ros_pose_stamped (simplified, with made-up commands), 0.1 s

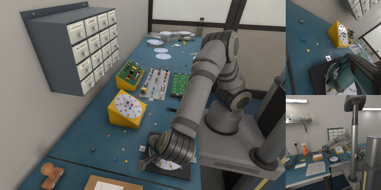R 329 269 14, 0 0 -100, 41 -91 0, 0, tips 15 28 91, 16 44 92, 6 36 59. Base. Camera 300 583 488, 18 -80 -58, -97 -22 1
pose: {position: {x: 0.3292, y: 0.2693, z: 0.0141}, orientation: {x: -0.977, y: -0.211, z: -0.002, w: 0.000}}
gripper: {position: 0.0000}
thumb: {thumb_x: 0.0146, thumb_y: 0.0285, thumb_z: 0.0910}
index: {index_x: 0.0157, index_y: 0.0443, index_z: 0.0922}
middle: {middle_x: 0.0056, middle_y: 0.0364, middle_z: 0.0591}
base: {forward: 0.0000, left: 0.0000, turn_left: 0.000}

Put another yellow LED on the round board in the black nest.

thumb: {thumb_x: 0.0146, thumb_y: 0.0275, thumb_z: 0.0910}
middle: {middle_x: 0.0055, middle_y: 0.0364, middle_z: 0.0595}
base: {forward: -0.0001, left: 0.0000, turn_left: 0.000}
